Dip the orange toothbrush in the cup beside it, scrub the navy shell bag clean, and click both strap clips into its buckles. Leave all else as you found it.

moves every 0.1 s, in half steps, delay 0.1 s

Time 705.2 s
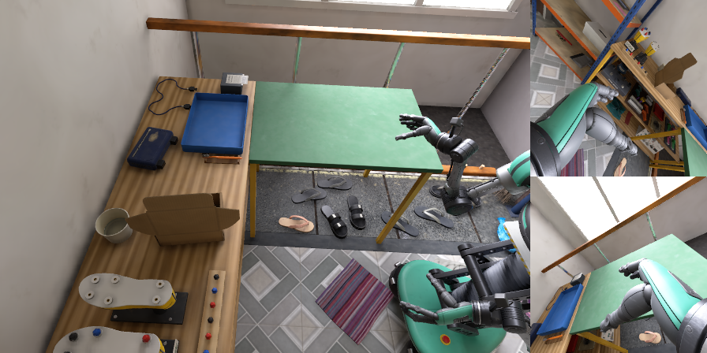C552 R631691460414538535537500593096t515488623i521606624m504606625r487607622l472604602e698751422 L620728325445533577572473563096t515512623i521394624m504394625r487393622l472396602e731759287

hold
R501498502
R502494506503502503500
R502488512507506508500
R504478520512510513500
R506468527518514518500e508504512
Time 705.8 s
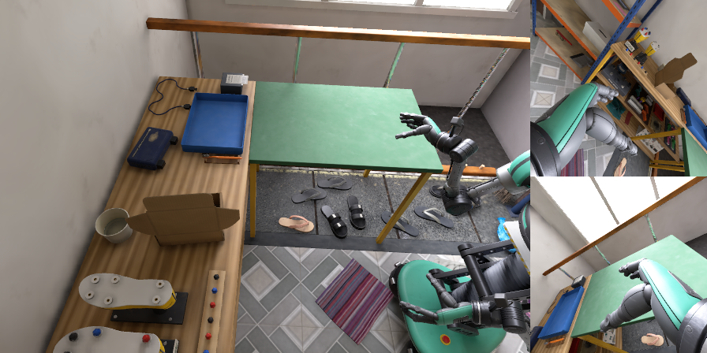C552 R631689462414533538540498592096t515488623i521606624m504606625r487607622l472604602e699751424 L620728325445533577572472563096t515512623i521394624m504394625r487393622l472396602e731759287

R510458533521514523500e511504516
R512450534527516527500e515504521
R514438533534516529500e516504526
R516430526543514531500e520506532
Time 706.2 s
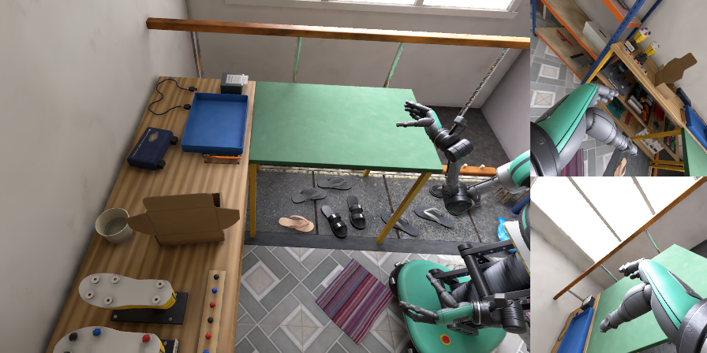C552 R633678469415510552551490585096t515488623i521606624m504606625r487607622l472604602e702752429 L620728325445533577572473563096t515512623i521394624m504394625r487393622l472396602e731759287

R517422514550510533500e523506535
R515418500557504535500e526504538
R509418483562498532500e527502542
R502422464566492526500e530500543
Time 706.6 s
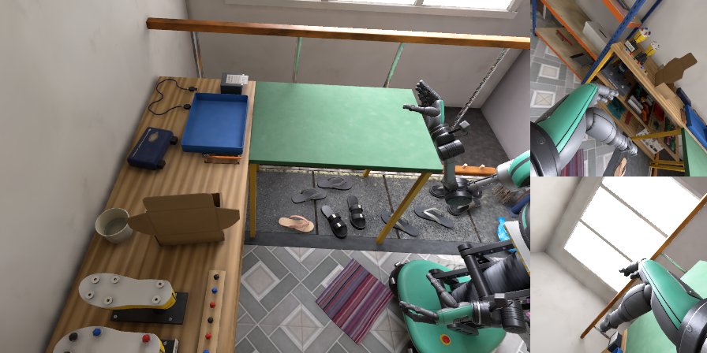C552 R637660471421470553560473575096t515488623i521606624m504606625r487607622l472604602e707753436 L620728325445533577572472563096t515512623i521394624m504394625r487393622l472396602e731759287

R491432444571484520500e531496547
R477450425574476509500e533494548
R461476413576468496500e536494550
R449502407574464484500e536490552
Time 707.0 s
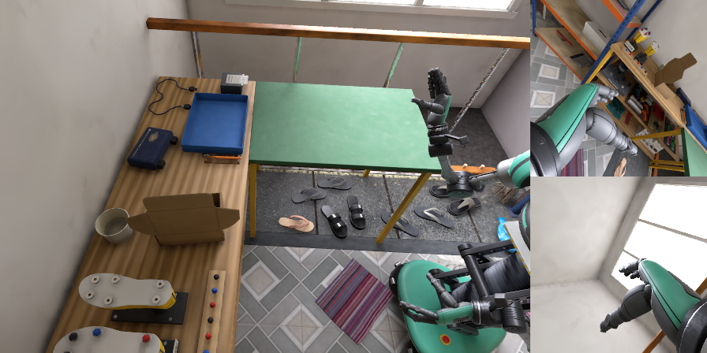C552 R634646457421442518555443561096t515488623i521606624m504606625r487607622l472604602e713752446 L620728325445533577572473563096t515512623i521394624m504394625r487393622l472396602e731759287

R435536409570462468500e536486552 L500498500
R427568418563464454500e536482552
R422600436555468440500e536478552
R423628460548476429500e536474552
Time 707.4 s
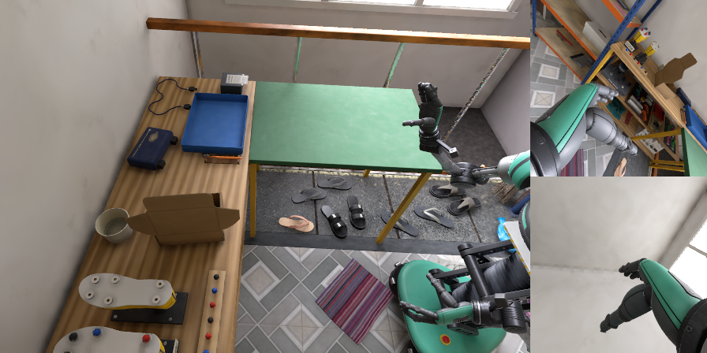C552 R619657437410468472522409535096t515488623i521606624m504606625r487607622l472604602e720748456 L620728325445533577572473563096t515512623i521394624m504394625r487393622l472396602e730759287

R428648490538486419500e534470550
R442660522530496414500e531470547
R455664558522512412500e530468543
R475658583514524416500e527466542
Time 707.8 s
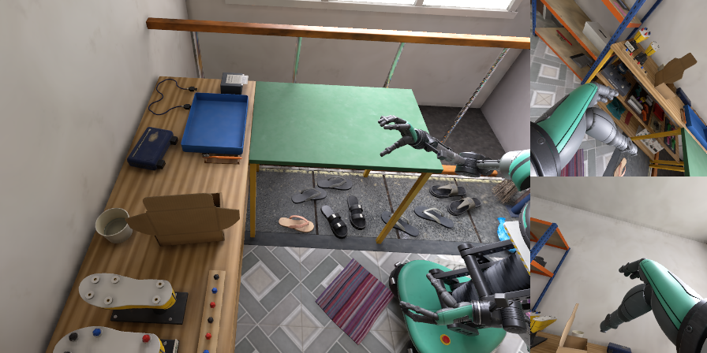C552 R605691436412531464464407510096t515488623i521606624m504606625r487607622l472604602e727742466 L620728324445533577572472563096t515512623i521394624m504394625r487393622l472396602e731759287

R494644606510538422500e524466539
R512626622508546429500e521468533
R528602634504556438500e516466531
R543580635505562446500e515464529
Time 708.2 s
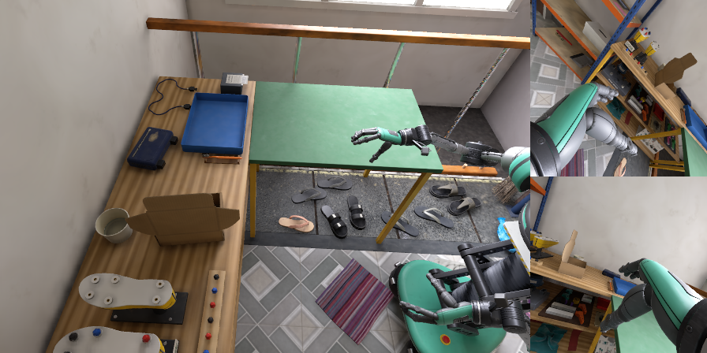C552 R605722461436576489424439522096t515488623i521606624m504606625r487607622l472604602e732735474 L620728325445533577572473563096t515512623i521394624m504394625r487393622l472396602e730759287

R552558632506564457500e512466528
R558536623507564469500e509466524
R559522614508562477500e508470520
R560506601509558483500e506470519
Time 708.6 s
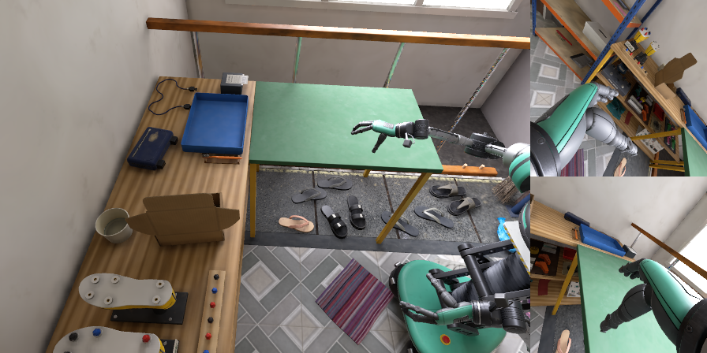C552 R617734489461591515428459557096t515488623i521606624m504606625r487607622l472604602e734728479 L620728325445533577572472563096t515512623i521394624m504394625r487393622l472396602e730759287

R557496585511554488500e503472516
R552490570510548493500e502476514
R545486558510540497500e502480512
R536488543508532498500e501484510
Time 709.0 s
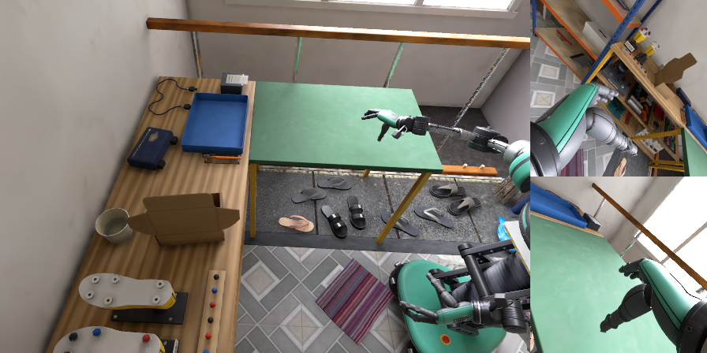C552 R630733509477591535454459579096t515488623i521606624m504606625r487607622l472604602e735723482 L620728325445533577572472563096t515512623i521394624m504394625r487393622l472396602e731759287

R528488529506522498500e500488506
R518492520504514499500e501492504
R509496510504508499500
hold
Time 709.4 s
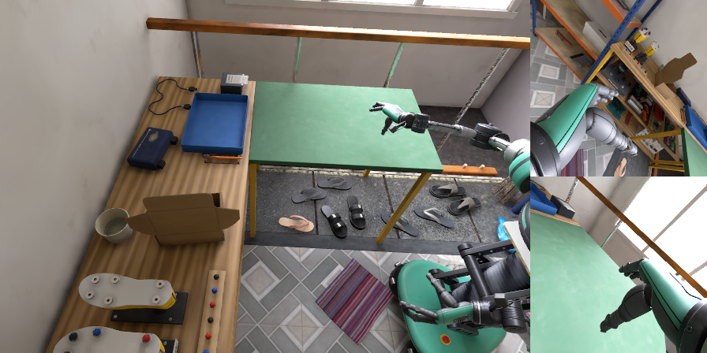C552 R635731514482590540463457582096t515488623i521606624m504606625r487607622l472604602e735721483 L620728325445533577572473563096t515512623i521394624m504394625r487393622l472396602e730759287

R499498498500500500500
hold
hold
R500500500m500499500
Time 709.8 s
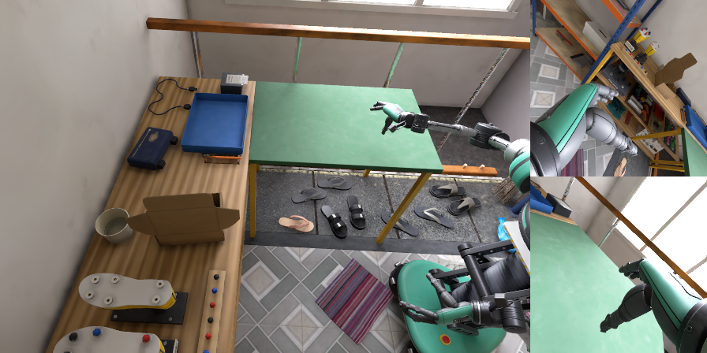C552 R635731514482590540464456582096t515488623i521606624m504606625r487607622l472604602e735721483 L620728325445533577572473563096t515512623i521394624m504394625r487393622l472396602e730759287

Ri498500500m500488501r500494501l500499501
Ri496500500m500457488r500467498l502482507
Ri495500500m501442464r502438474l505451500
Rm502456455r502445453l507438474
Ri498500500m502480466r503470452l505457454
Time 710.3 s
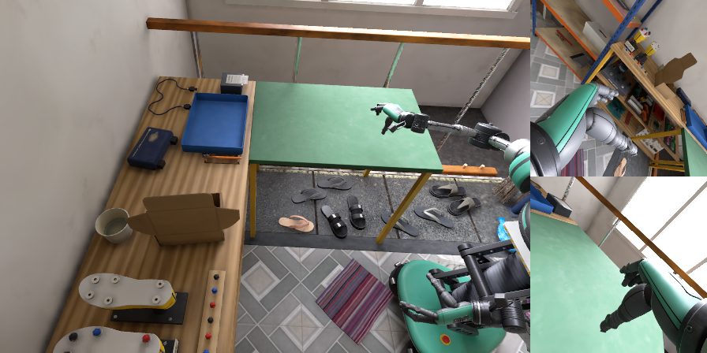C552 R635731514482590540464456582076t515488623i517605624m505553602r487555609l474568608e735721483 L620728325445533577572473563096t515512623i521394624m504394625r487393622l472396602e730759287

Rl503484459
Rm501498493r500499491l500499480
Rm500500495l501500497
Rr500500498l501500498
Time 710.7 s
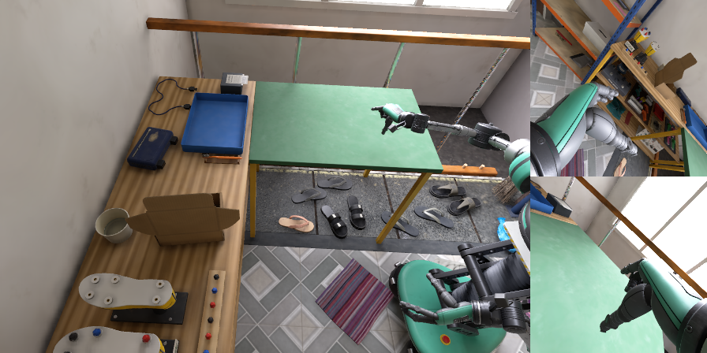C552 R635731514482590540464456582072t515488623i515606624m506543576r490540570l478538562e735721483 L620728325445533577572473563096t515512623i521394624m504394625r487393622l472396602e730759287

B502499501
Rr500500498 B506498502
Rr500500498l500501499 B509497503
B512496503
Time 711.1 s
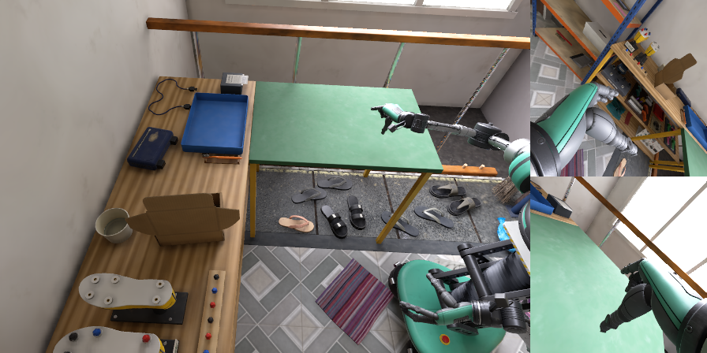C552 R633731514482590540464456582072t515488623i515606624m506544574r490540568l479538560e732721483 L619728324445533577572473564096t515512623i521394624m504394625r487393622l472396602e729759288

Rr500500498 B515495504
B519494505
B521493507
B524491507
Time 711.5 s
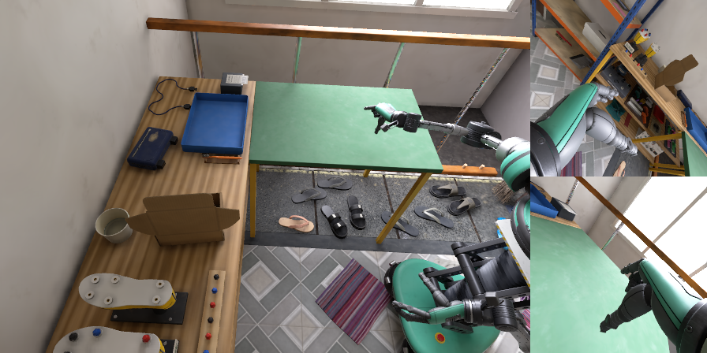C552 R624731515482590540463456582072t515488623i515606624m506544574r490540566l479539560e723721485 L613728325444533576571473565096t515512623i521394624m504394625r487393622l472396602e722759290

B526491508
B529490509
B532489510
B534488510
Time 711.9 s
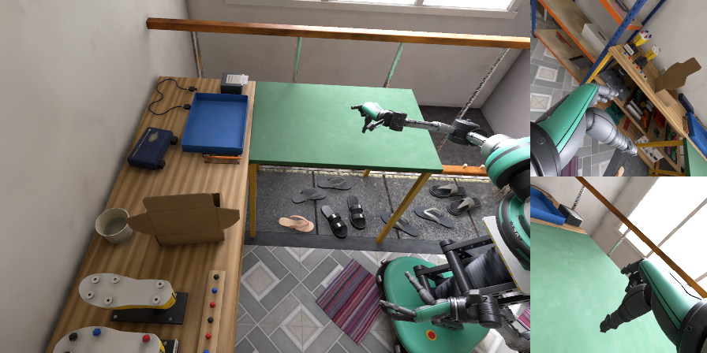C552 R606731515480590539460456581072t515488623i515606624m506544574r490540566l479539560e707721489 L600728325441533574569473567096t515512623i521394624m504394625r487393622l472396602e712759293

B536488511
B538487511
B540487512
B542486513
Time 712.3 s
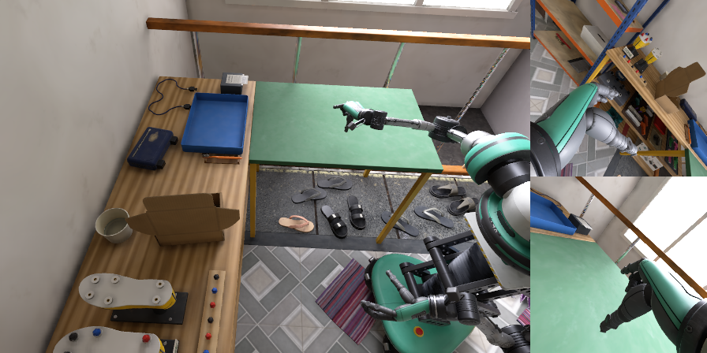C552 R587731516479590539458456579072t515488623i515606624m506544574r490540566l479539560e687721492 L587728326439533573567473569096t515512623i521394624m504394625r487393622l472396602e698759297

B544485513
B545485513
B546485514
B547484514
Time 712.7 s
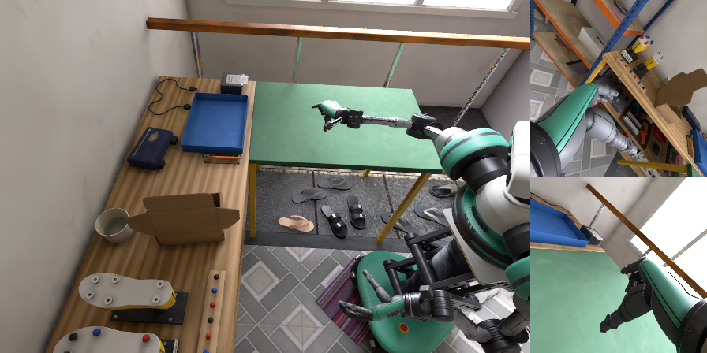C552 R562731515478590538455456578072t515488623i515606624m506544574r490540566l479539560e662721496 L570728325437533570565473571096t515512623i521394624m504394625r487393622l472396602e681759301

B548484514
B548484514
R500500500 L500500500 B548484515
B548484515
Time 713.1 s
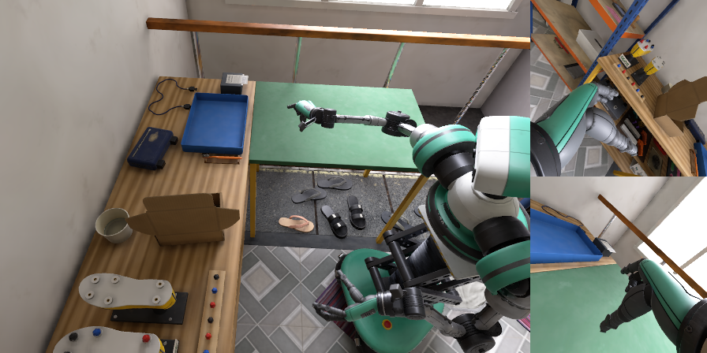C552 R532731513476590537451456575072t515488623i515606624m506544574r490540566l479539560e636721498 L548728324433533567561472574096t515512623i521394624m504394625r487393622l472396602e663759305

B549484515
B548484514
B548484514
B547484514
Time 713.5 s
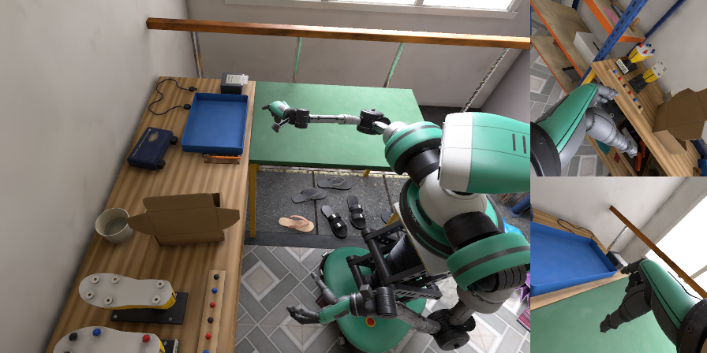C552 R508731510475590536448456573072t515488623i515606624m506544574r490540566l479539560e609721500 L532728322431533564558472577096t515512623i521394624m504394625r487393622l472396602e645759307

B546484514
B545485513
B544485513
B542486513
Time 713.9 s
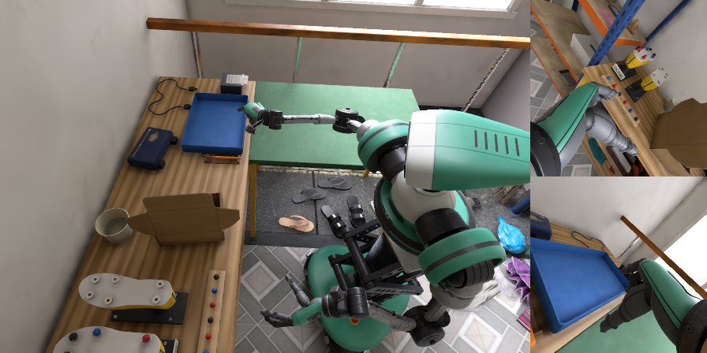C552 R482731507473590535445456571072t515488623i515606624m506544574r490540566l479539560e584721500 L514728319428533562555473579096t515512623i521394624m504394625r487393622l472396602e627759309

B540486512
B538487511
B537488511
B535489511
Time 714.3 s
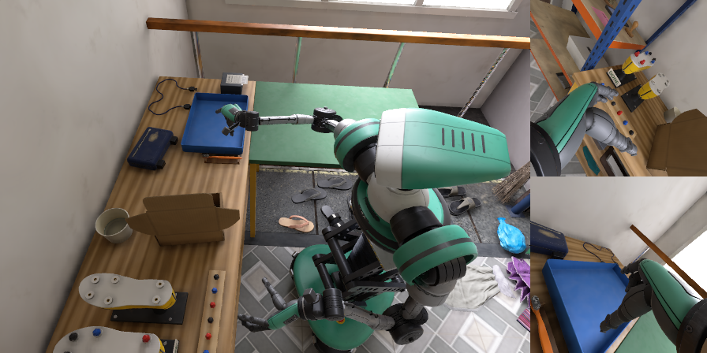C552 R458731502472590533442456569072t515488623i515606624m506544574r490540566l479539560e563721499 L497728316426533559552473581096t515512623i521394624m504394625r487393622l472396602e613759310

B532489510
B529489509
B527490508
B524492507
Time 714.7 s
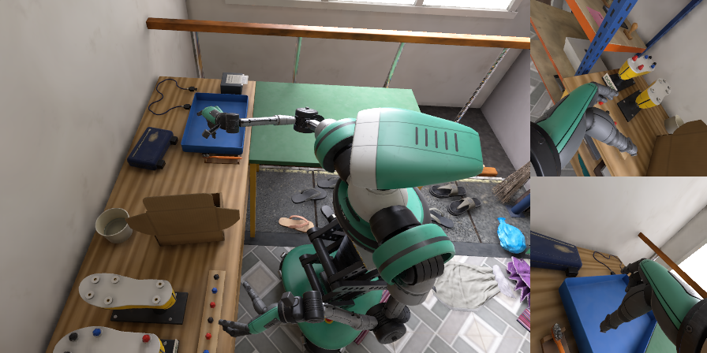C552 R442731498471590533441456568072t515488623i515606624m506544574r490540566l479539560e546721499 L486728313424533557550472582096t515512623i521394624m504394625r487393622l472396602e601759311

B521493506
B518494506
B516495505
B513496504
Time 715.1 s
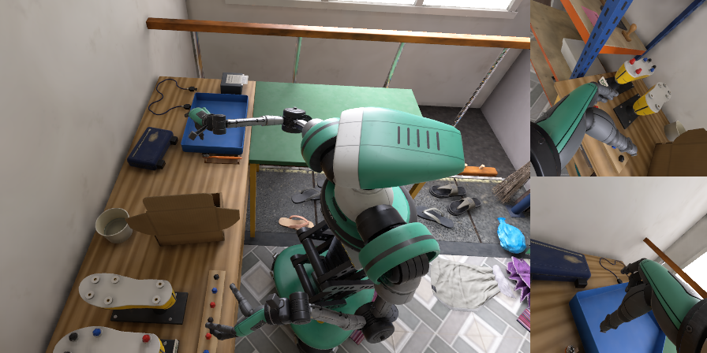C552 R431731495471590532439456566072t515488623i515606624m506544574r490540566l479539560e536721498 L478728311423533555548472583096t515512623i521394624m504394625r487393622l472396602e594759311

B509497502
B506498502
hold
hold
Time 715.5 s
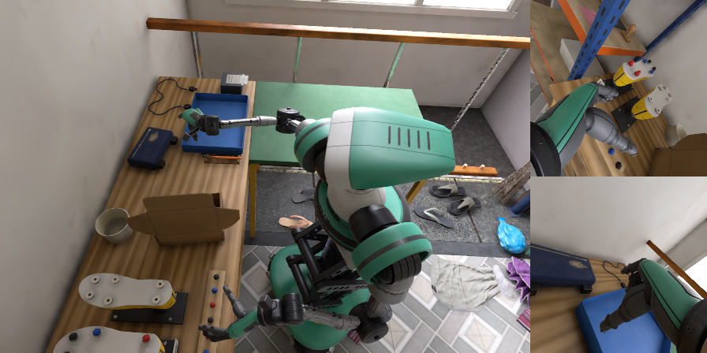C552 R427731494470590532439456566072t515488623i515606624m506544574r490540566l479539560e532721497 L475728310423533555548472583096t515512623i521394624m504394625r487393622l472396602e591759311

hold
hold
hold
R489514499t500501500i500499500
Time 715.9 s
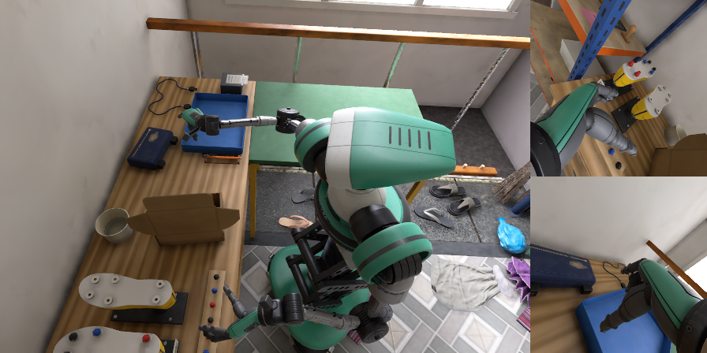C552 R427731494470590532439456566072t515488623i515606624m506544574r490540566l479539560e532721497 L475728310423533555548473583096t515512623i521394624m504394625r487393622l472396602e591759311

R479530498t500506502i500494502
R468542499t500512501i500489501
R463552496t500515501i500485501
R461556497i500488500
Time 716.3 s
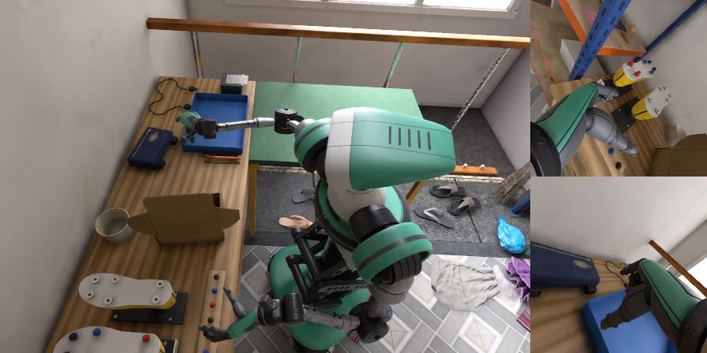C552 R422738494471590532439456566058t515497625i515596626m506544574r490540566l479539560e528722495 L475728310423533555548473584096t515512623i521394624m504394625r487393622l472396602e591759311

R463552496t500510500i500489500
R472540498501498502500t500512500i500489500
R480528498t500507500i500494500m500500499r500501499
Rt501523497i501479497m500500497r500501498l500500498
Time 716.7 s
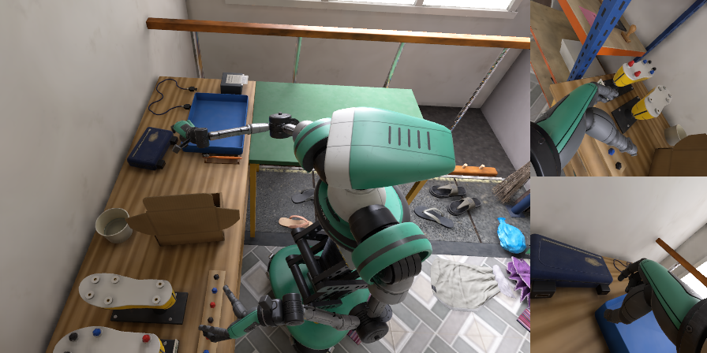C552 R415748493470590532439456566036t515511625i516581626m506544574r490540566l479539560e525725492 L475728310423533555548472584096t515512623i521394624m504394625r487393622l472396602e591759311

R498502499t500501500i500498500m500500501r500501500l500499500
R500500500t500503500i500496500m500500501
Rt499497501i499502501r500500501l500500501
Rt500503500i500496500
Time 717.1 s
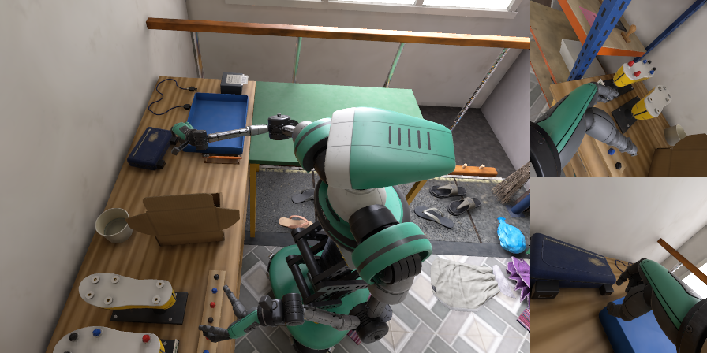C552 R414749493470590532439456566025t515518624i516574625m506544574r490541566l478538559e524725491 L475728310423533555548473583096t515512623i521394624m504394625r487393622l472396602e591759311

Rt501516497i501484497m500500498r500500498l501501498
Rt500504499i500497499m500500499r500499500l501500500
R500502500t499498500i499504500m500500501r500500501
R502520499r500500501e502500501
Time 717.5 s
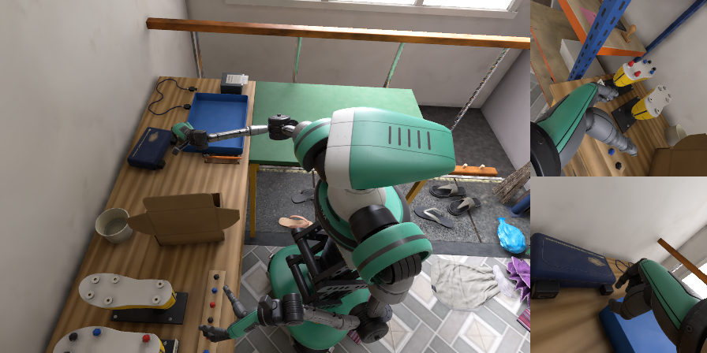C552 R414749493470590532439456566012t516527623i516565624m506543573r490540565l479539559e524726491 L475728310423533555548473583096t515512623i521394624m504394625r487393622l472396602e591759311

R502540499m500500501
R500552500
R501554502
R506540507
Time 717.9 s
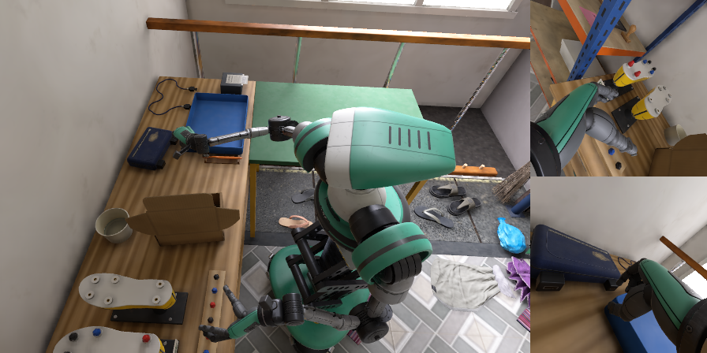C552 R414758493470590532439456566021t515521624i515572625m506543575r490540566l479539559e525728490 L475728310423533555548473583096t515512623i521394624m504394625r487393622l472396602e591759311

R514526511
R520510517
R521502521
R524500524
